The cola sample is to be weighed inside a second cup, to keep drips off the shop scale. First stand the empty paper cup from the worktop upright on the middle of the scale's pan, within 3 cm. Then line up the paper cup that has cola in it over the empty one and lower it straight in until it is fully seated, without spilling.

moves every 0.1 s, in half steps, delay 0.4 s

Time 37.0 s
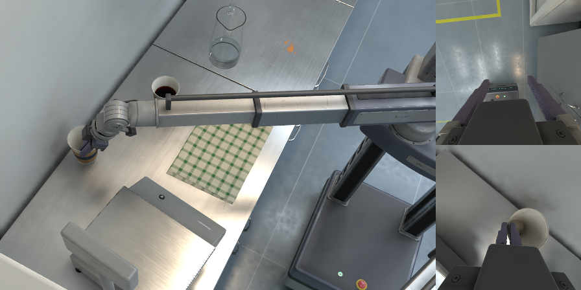C559 R435825429455589504487489598005e489771429 L601832286500600500410500544080e620771302

R502438501e500452500 L502436499e500452500
R502438501e500452500 L504436501e500452500
R504444501e498452499 L502442501e499452502
R502458501e492458500 L502456501e499458502
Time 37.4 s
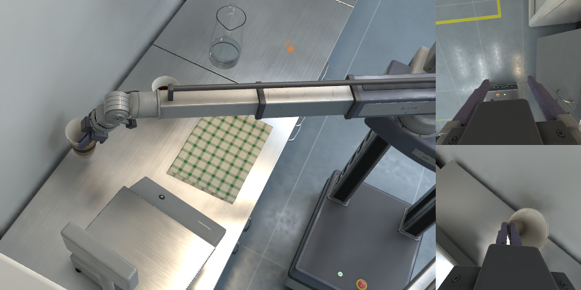C559 R435815429453588504487488598005e490760429 L600822286500600500410500544080e620760302

R502476501e494478500 L502476501
hold
hold
L502498499
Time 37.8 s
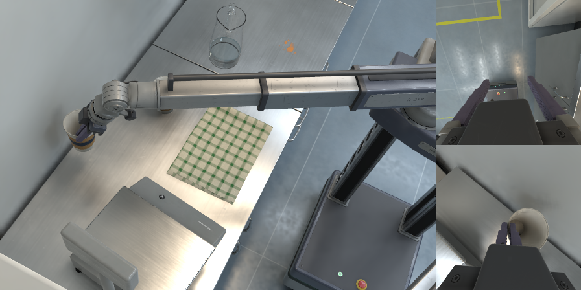C559 R435805429454589504487489598005e490750429 L601812286500600500410500544080e620750302

hold
hold
R513494483500498500500
R527494464500496500500
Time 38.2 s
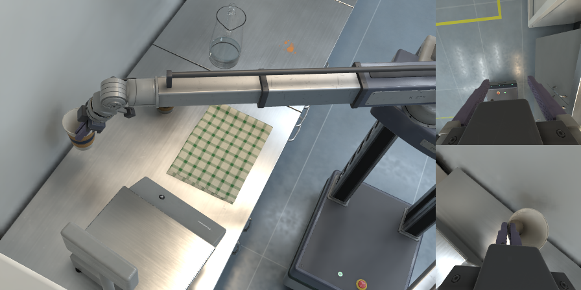C559 R435804429455589504487489598005e489748429 L600810286500600500410500544080e620748302

R540494443500492500500
R550494429500490500500
R558494417500488500500
R562494412500486500500
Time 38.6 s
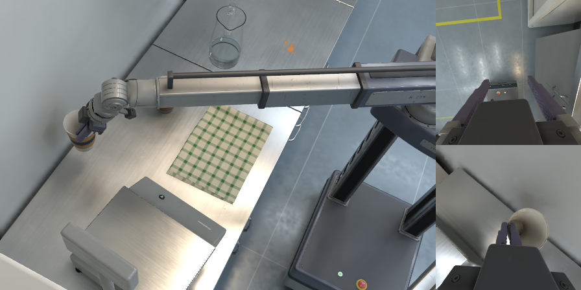C559 R437804427455589504486489598005e489748429 L600810286500600500410500544080e620748302

R563496408500486500500
R563496408500486500500
R565496409500486500500
R564496412500486500500
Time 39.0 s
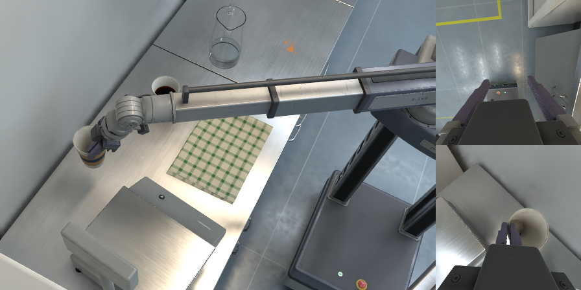C559 R447804412454589501479489597005e499748419 L601810286500600500410500544080e620748302

R562496410498488499500
R563496408498488499500
R562496410500486500500
R564496411500486500500
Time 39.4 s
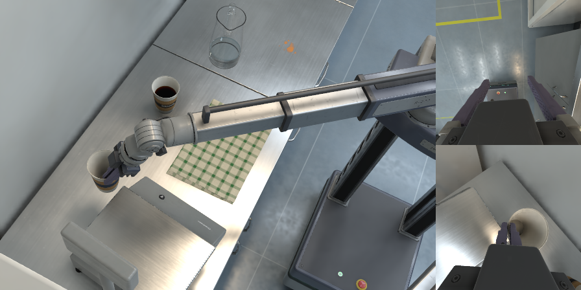C559 R460804394455589496469488594005e511748405 L600810286500600500410500544080e620748302

R565496409500486500500
R562496410500486500500
R558496417500488500500
R554496424498490499500
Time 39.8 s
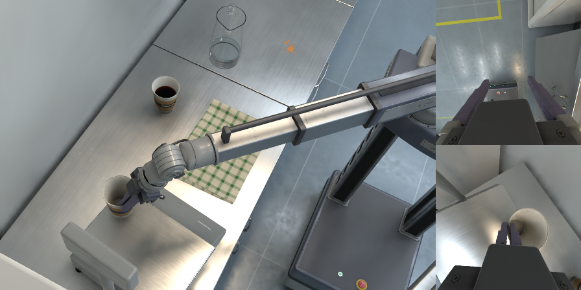C559 R472804375455589492461488591005e522748392 L601810286500600500410500544080e620748302

R542496442498492499500
R532496457500492500500
R517496478
R509496492
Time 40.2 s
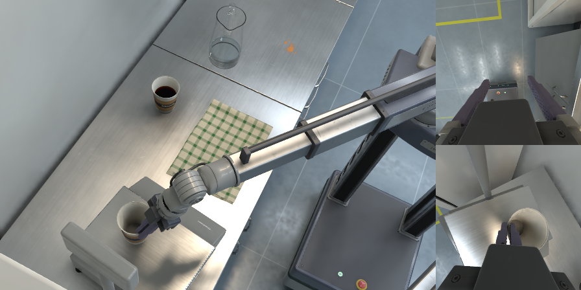C559 R484804358456589488453488587005e533748379 L600810286500600500410500544080e620748302

hold
hold
hold
hold
